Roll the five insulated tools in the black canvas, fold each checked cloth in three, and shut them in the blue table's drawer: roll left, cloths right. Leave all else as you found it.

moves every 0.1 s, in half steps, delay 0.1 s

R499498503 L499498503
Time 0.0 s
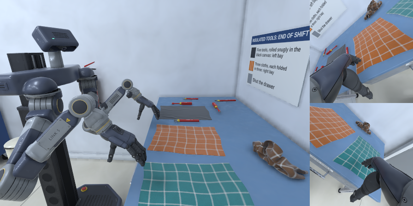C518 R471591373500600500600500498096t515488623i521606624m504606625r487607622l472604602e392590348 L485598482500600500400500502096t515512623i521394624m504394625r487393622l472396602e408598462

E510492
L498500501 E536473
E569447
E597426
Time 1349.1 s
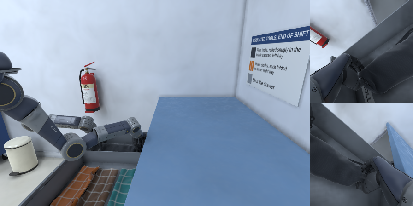C518 R466645475500600500510500600029t514525624i521569625m504569625r487569622l473572610e411590395 L410644483502600500490500400029t515475625i521431626m504431626r487431622l473429609e327589460

hold
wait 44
Rt501498500i500502500m500502500r500502500l500502500 L497498500t500502500i500498500m500498500r500498500l500498500
R500496500 L497496500
R500492500t500497500i500503500m500503500r500503500l500503500 L499490498t500503500i500498500m500497500r500497500l500497500
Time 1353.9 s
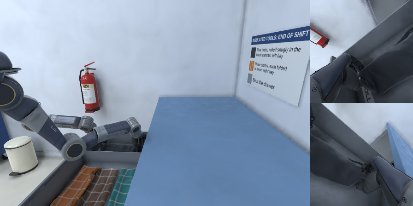C518 R466645475500600500510500600031t515524624i521570625m504570625r487570622l473573610e411590395 L410643483502600500490500400032t515476625i521430626m504430626r487430622l473428609e327589460

R497484500 L499484498
R496478498t500497500i500502500m500502500r500503500l500502500 L499480498t500502500i500498500m500498500r500498500l500498500
R496474498 L496476498
R499470498t500498501i500502501m500502500l500502500 L497472500t500502500i500498500m500498500r500498500l500498500
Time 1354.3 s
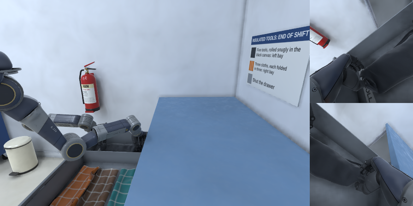C518 R466641475500600500510500600037t515521624i521573625m504573625r487574622l473575610e411590395 L410640483502600500490500400037t514479625i521428626m504427626r487427622l473425609e327589461

R500468500 L497470500e504492512
R498468501t500499500i500501500 L499470498
R497468500 L497470500
R497466500 L497466500
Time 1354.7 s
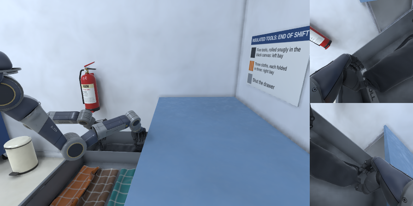C518 R466635475500600500510500600040t515519624i521574626m504574625r487574622l473577610e412590395 L410634482502600500490500400040t514480625i521426626m504426626r487425622l473423609e327588462

R499464498 L499464498
R497464500 L499464498
R497468500 L499468498
R497472500 L497474500
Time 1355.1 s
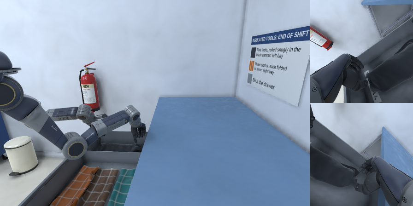C518 R466627475500600500510500600040t515519624i521574625m504575625r487574622l473577610e412589395 L410626482502600500490500400040t514480625i521426626m504426626r487425622l473423609e328587463

R497480500 L498480501
R499486498 L498486501
hold
hold
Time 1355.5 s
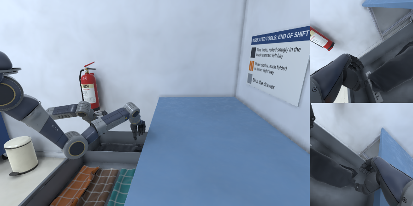C518 R466624475500600500510500600040t515519624i521574625m504575625r487574622l473577610e413589396 L410623483502600500490500400040t514480625i521426626m504426626r487425622l473423609e329586464

hold
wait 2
R496498501 L497500500
hold
hold
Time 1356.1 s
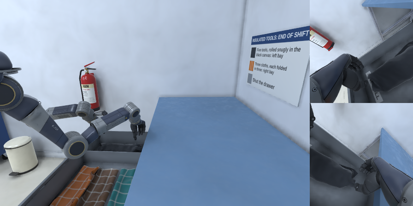C518 R466624475500600500510500600040t515519624i521574625m504575625r487574622l473577610e413589396 L410623483502600500490500400040t514480625i521426626m504426626r487425622l473423609e329586464

hold
R498490497 L498494504500504500500
R496480491 L497488510500508500500
R494466485 L499480518499514498500
R493456480 L501474524499518498500
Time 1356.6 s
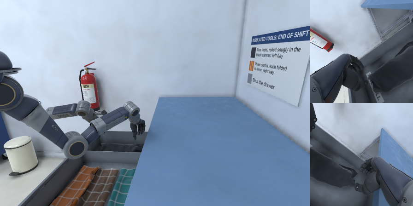C518 R466622474500600500510500600040t515519624i521574625m504575625r487574622l473577610e413589396 L410622484502600500487500401040t514480625i521426626m504426626r487425622l473423609e328586465

R493450478 L502468530500522497500
R494448475 L506470535500526497500
R494456472500506500500 L506480538500528500500
R497464472501512502500 L507488537500530500500e483490525
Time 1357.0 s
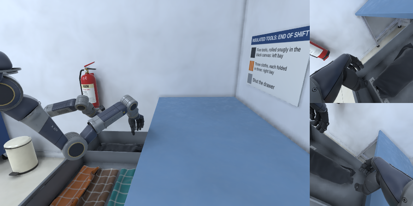C518 R465611470501600500510500600040t515519624i521574625m504575625r487574622l473577610e413589395 L411616490503600499471500404040t514480625i521426626m504426626r487425622l473423609e325585469

R499472471500516503500 L509492536502530499500e483490525
R499472471500518503500 L510494537502530499500
R500474473501520502500 L511496539500532500500
R498476474501522502500 L513496538501532502500
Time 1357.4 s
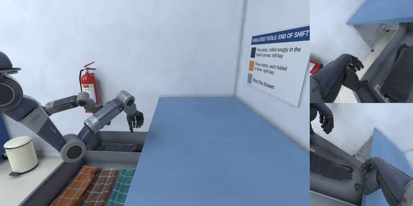C518 R464605464499600501521500598040t515519624i521574625m504575625r487574622l473577610e412591393 L413614499503600499450500414040t514480625i521426626m504426626r487425622l473423609e321583474

R500480473500522503500 L516498535501530502500
R500480473500520503500 L517496537502530499500
R502482472501520502500 L517496537502530499500
R503484473501520502500 L519496536500530500500
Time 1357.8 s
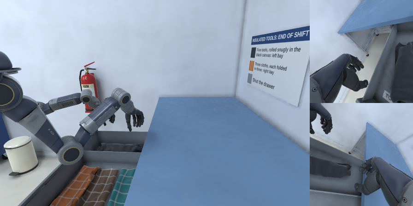C518 R465600458498600501537500593040t515519624i521574625m504575625r487574622l473577610e410592391 L417614507501600499430500428040t514480625i521426626m504426626r487425622l473423609e321579478

R503488473500522503500 L522498536500532500500
R504490475500520503500 L522498536502532499500
R503492478501518502500 L519496533502526499500
R505494479500516500500 L516496525502522499500
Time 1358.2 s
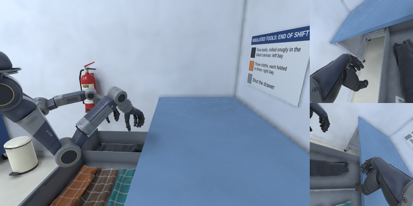C518 R466597452496600503551500586040t515519624i521574625m504575625r487574622l473577610e408593390 L422613515500600499415500447040t514480625i521426626m504426626r487425622l473423609e324574482

R504496485500510500500 L513498518502516499500
R502498489500506500500 L508498511502510499500
R501500494500504500500
L500498500500502500500
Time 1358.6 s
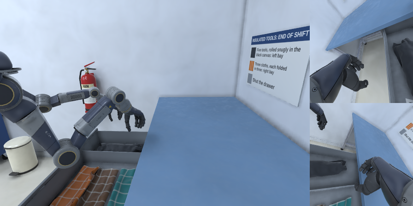C518 R467597449496600503559500581040t515519624i521574625m504575625r487574622l473577610e407594389 L425613520500600500409500458040t514480625i521426626m504426626r487425622l473423609e327570484

R497498500
hold
L496498498m500501500r500501500l500501500
L488498497500502500500
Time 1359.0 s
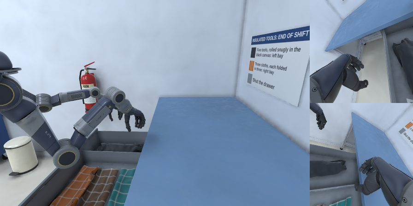C518 R467597449496600503559500580040t515519624i521574625m504575625r487574622l473577610e407594389 L425613520500600500409500459040t514480625i521426626m504426626r487425622l473423609e328569484

L477498492500506500500t501498500i500502500m500502500r500502500l500502500
L463496487498508501500e469512505
L453496483498512501500t500496500i500504500m500504500r500503500l500502500e459516505
L442496478498516501500t500493499i500503499m500502499l500503500
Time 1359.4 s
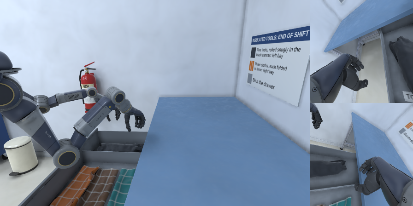C518 R467597449496600503559500581040t515519624i521574625m504575625r487574622l473577610e407594389 L420613518500600499407500463036t515479625i521428626m504428626r487427622l473425609e323571485

L435496473497518502500t500496500i500504500m500504500r500504500
L437496472497518502500t500494498i500504499m500502499l500504500
L439496471497520502500t501489497i500507499m500504499r500505500l499505500
L443498470497520502500t500498500i500501500m500501500
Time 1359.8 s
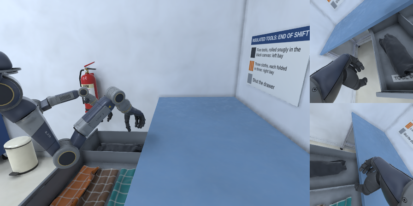C518 R467597449496600503559500581040t515519624i521574625m504575625r487574622l473577610e407594389 L406612513499600498403498476024t515471624i521433625m504432625r487432622l473429609e312577483

L448500469497518502500t501494499i500503500m500502500r500504500l500504500
L450500465497516502500t499503502i500501501m500502501
L452500461497514502500t500499500i500501500m500501500r500503500l500504500e467514485
L454502457497512502500t501489497i499506498m500504499
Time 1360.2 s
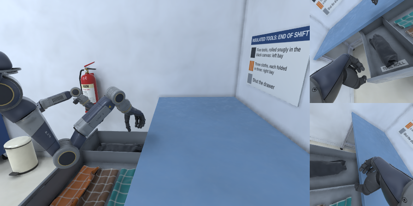C518 R467597449496600503559500581040t515519624i521574625m504575625r487574622l473577610e407594389 L395612506497600497401497489018t515468624i521436625m504434625r487436622l473434609e303583480

L454504454498510504500t500498500i500504500m500505500r500503500l500503500
L456506450498510504500
L457508448498510504500t499503502i500501501m500504500r500504500l500503500
L459510448498510504500t500499500m500501500
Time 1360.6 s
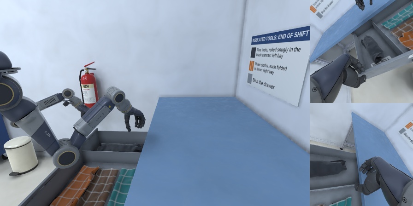C518 R467597449496600503559500581040t515519624i521574625m504575625r487574622l473577610e407594389 L385613495495600496400495497010t515465624i521440625m504439625r487439622l473438609e296587473

L463512453500510503500t501489497i500506498m500503499r500504500l500503500
L469512458500510503500t499500500i500501500m499500500
L476514463500510503500t500494498i500504499m500502499r500503500l500504500e486512478
L483516473498510504500t499503502i500500501m500502501r500504500l500504500
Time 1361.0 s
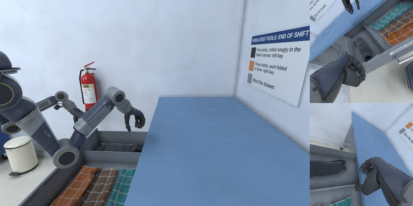C518 R467597449496600503559500581040t515519624i521574625m504575625r487574622l473577610e407594389 L378616486493600496400493505003t515461623i521443625m504441625r487444622l473441610e291593464

L490516483498508504500t500500502i500503501m500504501r500505500l500505500
L496520488t500501502m500504501
L498526491500502500500t500496500i500505500m500505500
L500532493t501493498i500505499m500503499
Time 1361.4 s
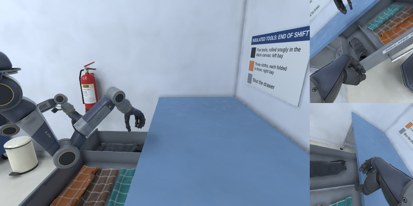C518 R467597449496600503559500581040t515519624i521574625m504575625r487574622l473577610e407594389 L376621482491599495401491510000t515460625i521446626m504446626r487449622l473446610e289594461

L501534494t502481493i499511496m500505497
L502532496t504472487i499516493m500508496
L502530499t503480491i499513495m500505498
L502522499t501491496i497507497m500502499
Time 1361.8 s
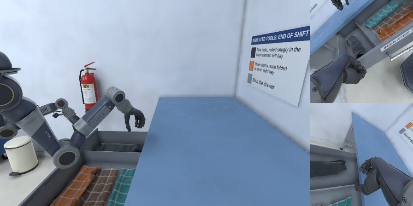C518 R467597449496600503559500581040t515519624i521574625m504575625r487574622l473577610e407594389 L376628481491599495401491510000t515450622i525451625m504450624r487449622l473447610e289596457

L500514497t500506502i496499501m501499501
L499506498
Lt500506501i500500501
Lm500499500
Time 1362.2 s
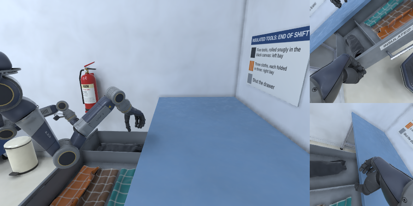C518 R467597449496600503559500581040t515519624i521574625m504575625r487574622l473577610e407594389 L377631481491599496401491510000t514450621i522449626m504449625r487449622l473447610e289596455

Lt500505501
Lt499505501i501499500m499498501
L503500498
L506500498500500497500t499506501
L510500497499500496500i501497501
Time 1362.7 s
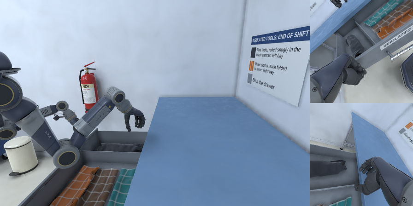C518 R467597449496600503559500581040t515519624i521574625m504575625r487574622l473577610e407594389 L377631481491599496401491510000t513451620i523451625m503450624r487449622l473447610e290596455

L515500497498500494500t498505500
L522500496500500493500t498505500i501496501m499496502
L528500494501500492500i501496501
L531500495500500490500i502496501
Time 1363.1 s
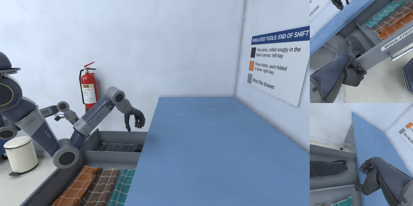C518 R467597449496600503559500581040t515519624i521574625m504575625r487574622l473577610e407594389 L380631481495600495401496510000t514453619i523451625m503452624r487449622l473447610e290596455

L529502496498500491500t497504501
L529502496498500491500i502495502
L529502496498500491500t497505501
L529502496498500491500
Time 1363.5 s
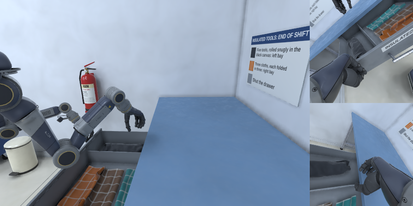C518 R467597449496600503559500581040t515519624i521574625m504575625r487574622l473577610e407594389 L387631480502600494401503510000t514454619i524451625m503452624r487449622l473447610e292596456

L531502495501500492500i499500500
L532502496501500492500
L532502496498500491500t499491496i498507497m500500499
L531502495498500491500t501480491i497513495m500503498
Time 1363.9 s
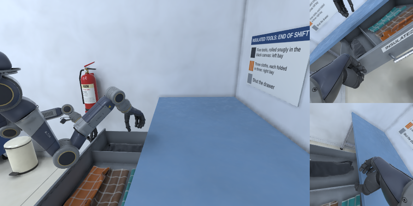C518 R467597449496600503559500581040t515519624i521574625m504575625r487574622l473577610e407594389 L394632480509599494401509510000t512458620i524448626m503450625r487449622l473447610e294596458

L531502495500500493500t502477488i497513494m500505497
L534504495498500491500t501486493i498506497m500504498
L535504497500500490500t499499499i498497501m501503499
L532504496500500490500t498512505i499492503m501498501
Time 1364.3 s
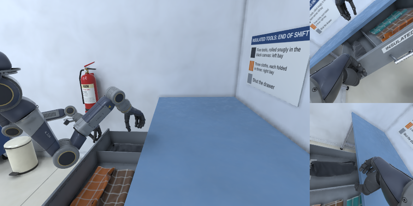C518 R467597449496600503559500581040t515519624i521574625m504575625r487574622l473577610e407594389 L401632479516599493402516510000t513445614i523458622m502450625r487449622l473447610e297595460

L534504495499500488500t498513506i500493503
L535506494498500487500t497512505
L535506494498500487500
L535506494499500488500t497511504e515492514
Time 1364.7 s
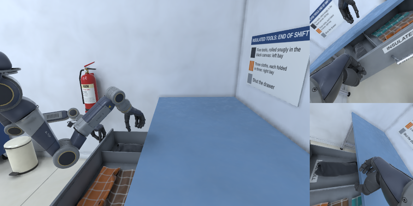C518 R467597449496600503559500581040t515519624i521574625m504575625r487574622l473577610e407594389 L409633478525597492404525509000t513448616i522453625m502450625r487449622l473447610e299595461

L537506493501500487500
L538506494501500487500i501496501
L538506494499502488500i502496502
L540506493499502488500
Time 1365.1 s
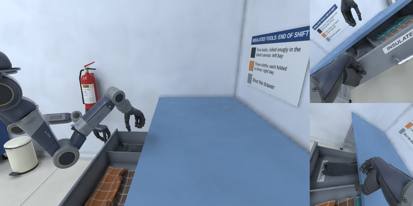C518 R467597449496600503559500581040t515519624i521574625m504575625r487574622l473577610e407594389 L418634477534594492407535509000t513448616i522453624m502450625r487449622l473447610e303593463

L540506493499500488500i502495502
L535506494499500488500
L529504496500500490500
L520502497500500493500
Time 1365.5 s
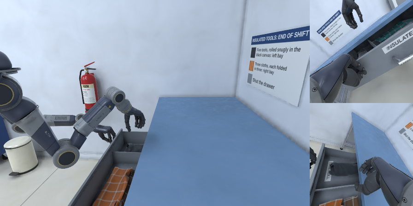C518 R467597449496600503559500581040t515519624i521574625m504575625r487574622l473577610e407594389 L427635476543590490410544509000t513448616i524452625m503450625r487449622l473447610e308592464

L513500498499500496500i502496501
L506498498t496510503
Lm501498500
Lt496509503
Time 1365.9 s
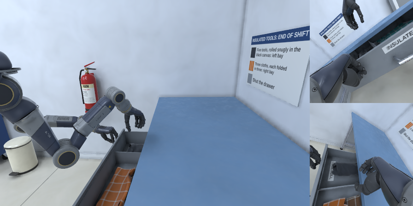C518 R467597449496600503559500581040t515519624i521574625m504575625r487574622l473577610e407594389 L430636476546588490412547509000t513449616i524451625m503450625r487449622l473447610e311592464

hold
hold
hold
Lt495507503m500498500 B501498500
B502496500
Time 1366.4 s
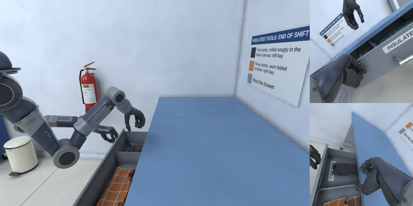C518 R467597449496600503559500581040t515519624i521574625m504575625r487574622l473577610e407594389 L430636476546588490412547509000t514451616i526448626m504451624r487449622l473447610e311592464

B503495500
Li499501500 B503495500
Lt495506503 B504494500
B504492500
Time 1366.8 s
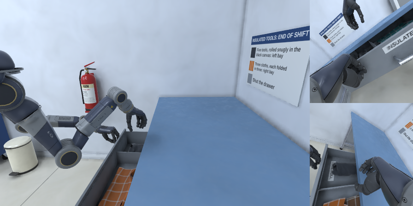C518 R469597449496600503559500581040t515519624i521574625m504575625r487574622l473577610e409594389 L433636476546588490412547509000t514451617i525448626m504451624r487449622l473447610e313592464

B505491500
B505492500
B505492500
B505491500
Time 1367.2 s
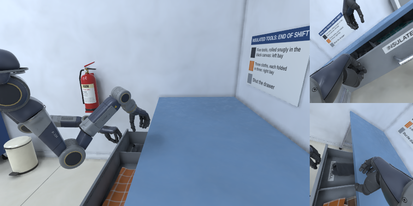C518 R474597448496600503559500581040t515519624i521574625m504575625r487574622l473577610e414594388 L437636475546588490412547509000t514451617i525448626m504451624r487449622l473447610e317592463

B505491500
L500500497 B505492500
B504493500
Lt494505503 B503494500
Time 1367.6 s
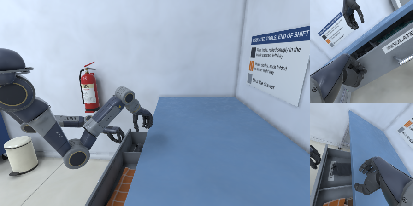C518 R478597448496600503559500581040t515519624i521574625m504575625r487574622l473577610e418594388 L441636475546588490412547509000t514451617i525448626m504451624r487449622l473447610e322592463

B503496500
Li499502499 B502497500
B501498500
hold
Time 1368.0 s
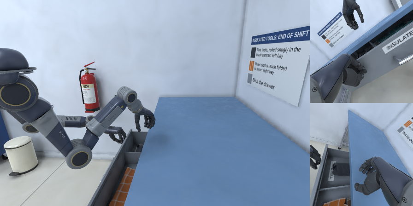C518 R480597448496600503559500581040t515519624i521574625m504575625r487574622l473577610e420594388 L443636475546588490412547509000t514451618i525448626m504450624r487449622l473447610e324592463

B501499500
Lt495506502 B501498500
B502497500
B503495500
